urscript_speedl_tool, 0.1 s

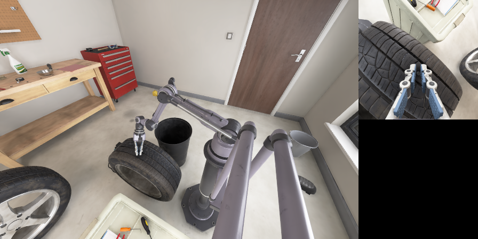R -287 722 497, -10 87 -48, -93 -25 -27, 10. Camera 1396, 0 64 76, 100 0 0

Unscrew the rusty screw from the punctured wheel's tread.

speedl(in_tool([-0.005, -0.003, 0.009, -0.03, 0.01, -0.05]), a=5)
rq_move(254)
